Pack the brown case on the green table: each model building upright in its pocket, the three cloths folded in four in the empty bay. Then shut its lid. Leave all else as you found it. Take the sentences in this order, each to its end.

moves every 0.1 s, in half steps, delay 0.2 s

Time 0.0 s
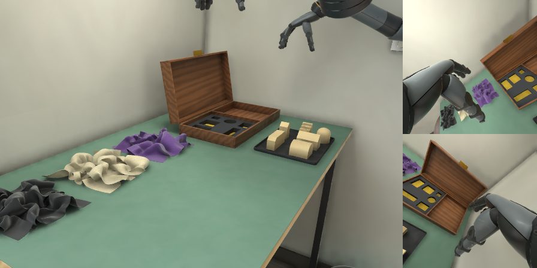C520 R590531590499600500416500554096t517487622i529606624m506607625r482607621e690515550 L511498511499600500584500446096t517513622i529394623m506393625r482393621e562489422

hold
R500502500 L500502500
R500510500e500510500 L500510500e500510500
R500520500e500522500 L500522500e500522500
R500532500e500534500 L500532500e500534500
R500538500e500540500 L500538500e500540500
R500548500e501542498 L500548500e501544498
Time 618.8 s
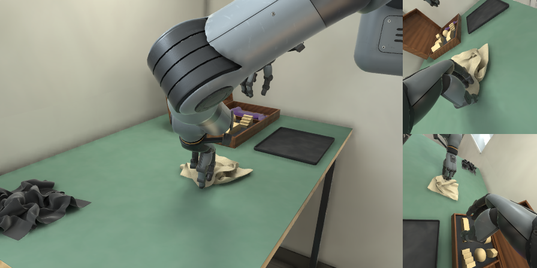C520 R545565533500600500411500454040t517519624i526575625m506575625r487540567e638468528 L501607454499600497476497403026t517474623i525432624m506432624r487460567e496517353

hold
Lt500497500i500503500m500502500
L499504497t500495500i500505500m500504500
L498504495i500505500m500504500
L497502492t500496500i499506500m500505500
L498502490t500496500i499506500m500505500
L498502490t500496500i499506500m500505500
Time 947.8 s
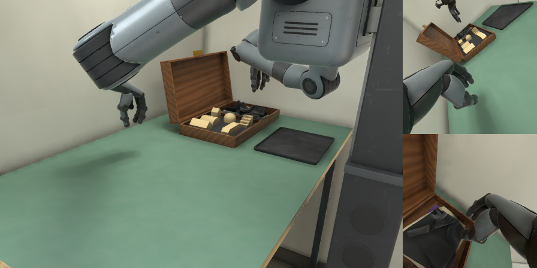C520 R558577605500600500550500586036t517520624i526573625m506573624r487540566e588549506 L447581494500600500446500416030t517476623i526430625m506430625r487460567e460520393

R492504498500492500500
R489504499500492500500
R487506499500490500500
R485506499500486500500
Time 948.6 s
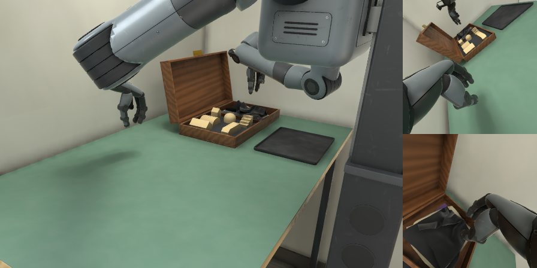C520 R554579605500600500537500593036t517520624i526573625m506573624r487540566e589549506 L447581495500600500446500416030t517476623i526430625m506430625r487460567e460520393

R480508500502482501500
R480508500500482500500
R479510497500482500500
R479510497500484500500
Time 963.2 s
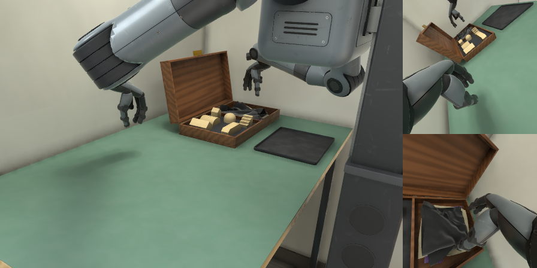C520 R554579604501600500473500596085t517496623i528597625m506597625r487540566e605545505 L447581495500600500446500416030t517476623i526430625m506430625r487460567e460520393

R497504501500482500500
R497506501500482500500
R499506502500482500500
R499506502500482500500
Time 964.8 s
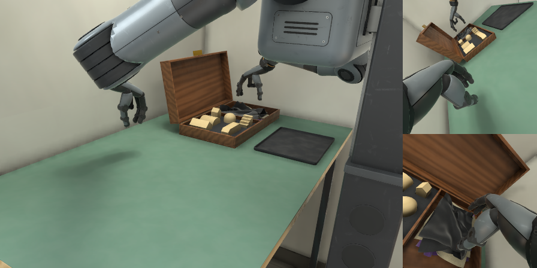C520 R551585605500600500426500567085t517496623i528597625m506597625r487540566e614536514 L447581495500600500446500416030t517476623i526430625m506430625r487460567e460520393

R495518502500486500500
R496520503500488500500
R497522501500492500500
R497526501500496500500
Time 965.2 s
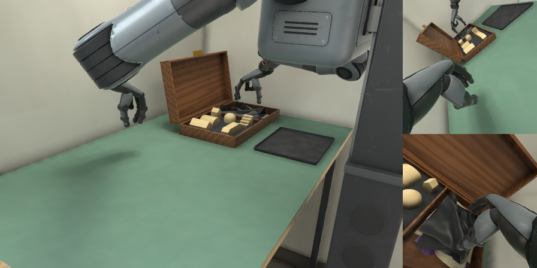C520 R550589606500600500418500557085t517496623i528597625m506597625r487540566e613535517 L447581495500600500446500416030t517476623i526430625m506430625r487460567e460520393

R499526502500498500500
R502524501
R502520501
R500516500
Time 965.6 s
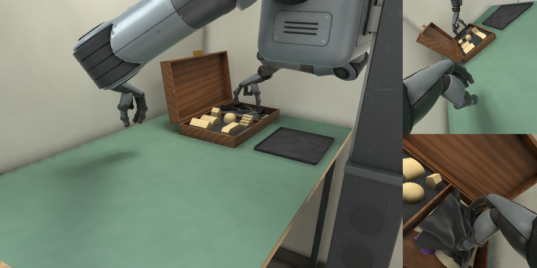C520 R549595606500600500415500553085t517496623i528597625m506597625r487540566e612535518 L447581495500600500446500416030t517476623i526430625m506430625r487460567e460520393

R500512500
R500508500
hold
hold
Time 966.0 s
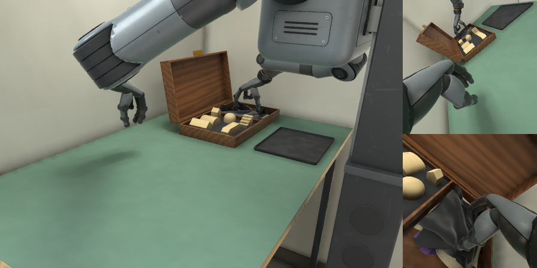C520 R549599606500600500415500553085t517496623i528597625m506597625r487540566e610536518 L447581495500600500446500416030t517476623i526430625m506430625r487460567e460520393

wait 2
R503498504
R504498506
R506498511
R508498517
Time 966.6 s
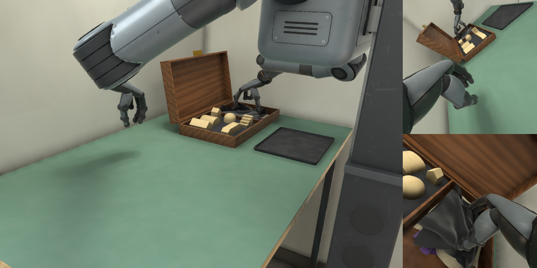C520 R550599607500600500415500553085t517496623i528597625m506597625r487540566e610536518 L447581494500600500446500416030t517476623i526430625m506430625r487460567e460520393

R511498519
R512498517
R510498516
R509496518502500501500
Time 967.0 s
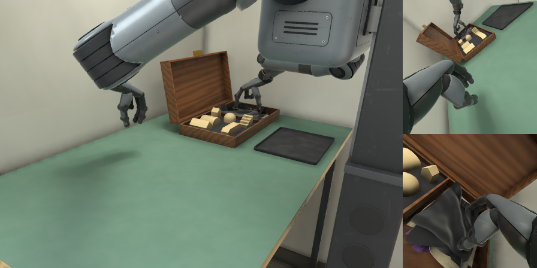C520 R551599610500600500415500553085t517496623i528597625m506597625r487540566e609535520 L447581495500600500446500416030t517476623i526430625m506430625r487460567e460520393

R509494518
R509494518
R510496516
R510496516
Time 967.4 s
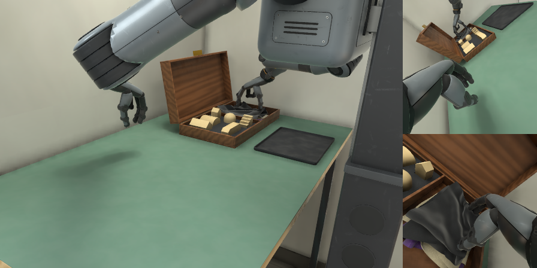C520 R553598614500600500415500553085t517496623i528597625m506597625r487540566e608534523 L447581495500600500446500416030t517476623i526430625m506430625r487460567e460520393

R509496513
R505498509
R503500504
hold
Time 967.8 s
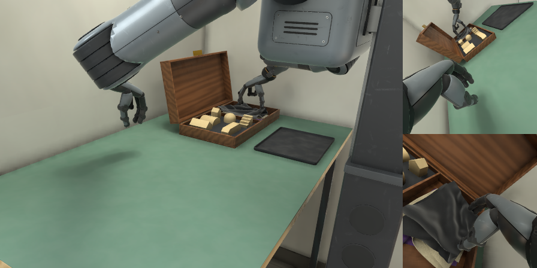C520 R555597617500600500415500553085t517496623i528597625m506597625r487540566e607532525 L447581495500600500446500416030t517476623i526430625m506430625r487460567e460520393

hold
hold
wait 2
R500490500
R500480500
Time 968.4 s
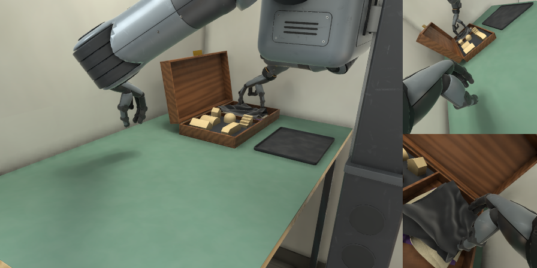C520 R556597618500600500415500553085t517496623i528597625m506597625r487540566e607532526 L447581495500600500446500416030t517476623i526430625m506430625r487460567e460520393

R502468501
R501458503
R499454502
R497454501
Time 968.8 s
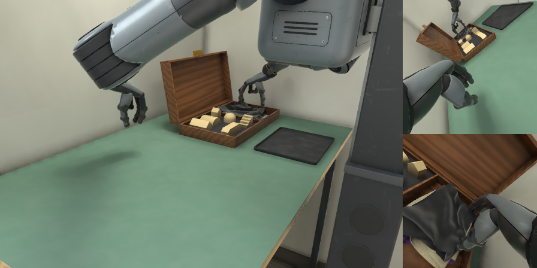C520 R556593618500600500415500553085t517496623i528597625m506597625r487540566e609531525 L447581495500600500446500416030t517476623i526430625m506430625r487460567e460520393

R498456499
R496454498
R495454497
R495458497
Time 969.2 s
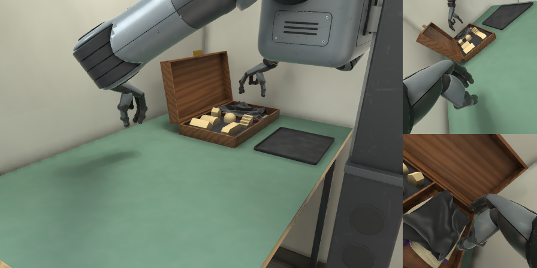C520 R556584618500600501415500553085t517496623i528597625m506597625r487540566e612529526 L447581495500600500446500416030t517476623i526430625m506430625r487460567e460520393

R496466498
R498474499
R500486500
hold
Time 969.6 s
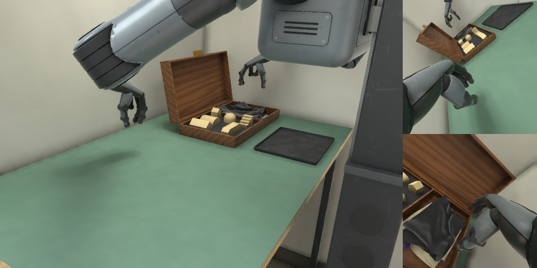C520 R555574618500600501415500553085t517496623i528597625m506597625r487540566e614527526 L447581494500600500446500416030t517476623i526430625m506430625r487460567e460520393

hold
R498502495498500499500t500503500i500498500m500498500
R496504489497500496500t500509500i499492500m500492500
R495508482497500496500t500512500i499489500m500489500
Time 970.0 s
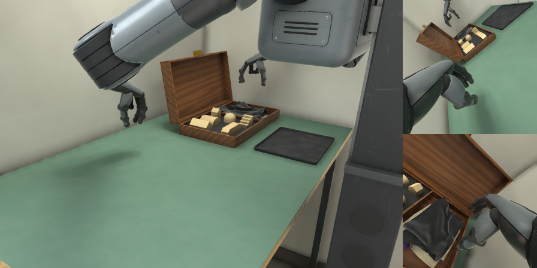C520 R555573617500600500415500553084t517496623i528597625m506597625r487540566e614527527 L447581495500600500446500416030t517476623i526430625m506430625r487460567e460520393

R493510477496500494500t500512500i499489500m500488500
R491512472495500491500t500512500i499489500m500488500
R489512466494500490500t500511500i499489500m500489500
R488514464492500489500t500503500i500499500m500499500
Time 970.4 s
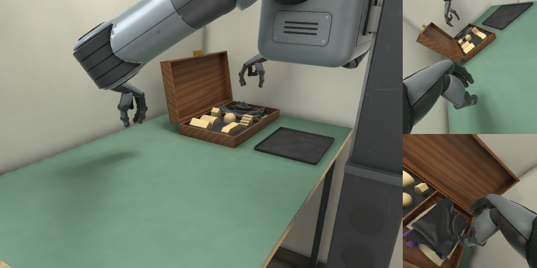C520 R553574613504600498415505553059t517509624i527585625m506585625r487540566e615527526 L447581495500600500446500416030t517476623i526430625m506430625r487460567e460520393

R488516464492500489500t501511498i500495499m500495498r500500498
R488516464494500490500t500501500i500497500m500497500r500500501
R490516464494500490500t500504500i500495500m500496500r500499500
R488514464494500490500t501511498i499492499m500492499r500500498
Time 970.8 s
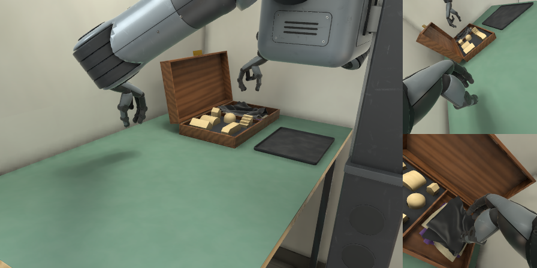C520 R551578605512599492416514553041t517520623i526578625m506577624r487540566e615528524 L447581495500600500446500416030t517476623i526430625m506430625r487460567e460520393

R488514464494500490500t500499500i500499500m500499500r500500501
R490516464492500489500i500502500m500502500r500500501
R491518467494500490500m500504501
R491524476496500494500
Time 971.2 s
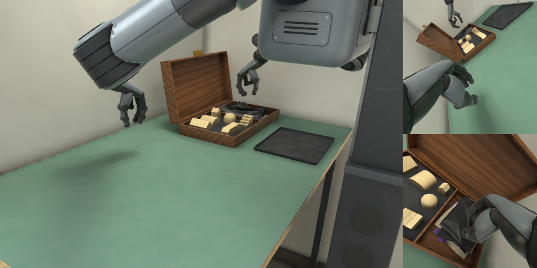C520 R549581597519597488418523552032t517524623i526572624m506572624r487540566e616529523 L447581495500600500446500416030t517476623i526430625m506430625r487460567e460520393

R495534482497500496500
R497538488
R498538490
R499538493
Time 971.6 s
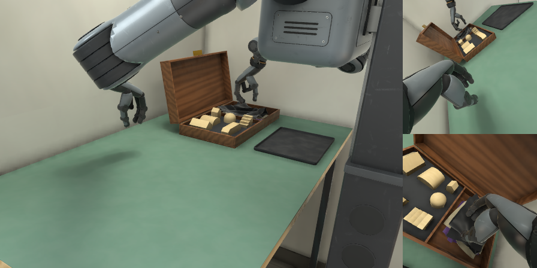C520 R548587592523596485419528551040t517519623i526575625m506575625r487540567e615530522 L447581494500600500446500416030t517476623i526430625m506430625r487460567e460520393

R500538496
R501534498
R500528500
R500520500
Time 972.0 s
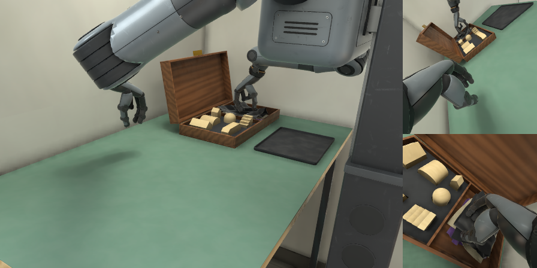C520 R547595591523596484419528551040t517519623i526575625m506575625r487540567e614533520 L447581495500600500446500416030t517476623i526430625m506430625r487460567e460520393

R500512500
R500506500
hold
hold
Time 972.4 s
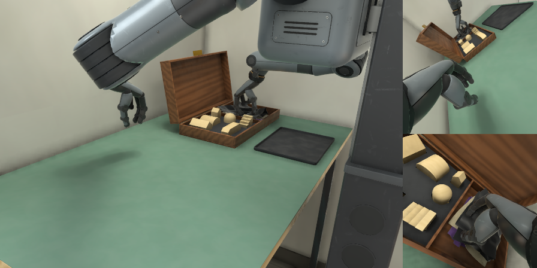C520 R547599591523596484419528551040t517519623i526575625m506575625r487540567e612534520 L447581495500600500446500416030t517476623i526430625m506430625r487460567e460520393

R503500499
R506500496
R510500494
R511500492
R511500490
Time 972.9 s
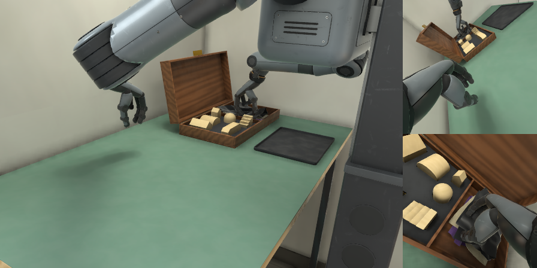C520 R548600590523596485419528551040t517519623i526575625m506575625r487540567e613534519 L447581495500600500446500416030t517476623i526430625m506430625r487460567e460520393

R511502490
R511500490
R511500490
R510502494
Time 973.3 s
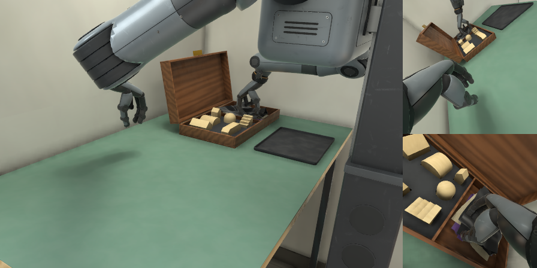C520 R551600589523596485419528551040t517519623i526575625m506575625r487540567e615534518 L447581495500600500446500416030t517476623i526430625m506430625r487460567e460520393

R506500496
R504500497
hold
hold
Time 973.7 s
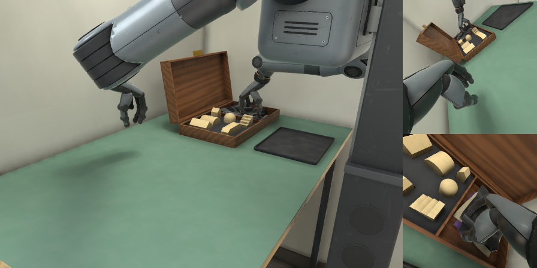C520 R552600587523596485419528551040t517519623i526575625m506575625r487540567e617533516 L447581495500600500446500416030t517476623i526430625m506430625r487460567e460520393

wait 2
R500488500
R498476499
R498460499
R496448503
